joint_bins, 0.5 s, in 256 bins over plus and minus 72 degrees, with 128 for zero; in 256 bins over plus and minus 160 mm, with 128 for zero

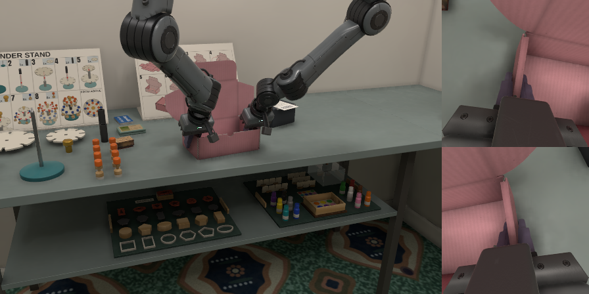R joints 11 23 -84 74 28 -46 65, 336 -110 27, 53 -2 -84, -4 -100 0, 13. L joints -5 16 -55 75 27 -36 34, 344 99 35, 55 -2 -84, -4 -100 0, 13. Torso joints 704. Base. Camera -798 576 522, 82 -42 -38, -45 -89 1

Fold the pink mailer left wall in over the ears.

128 129 128 129 128 128 128 21 130 124 128 117 126 134 130 9 127 128 128 128
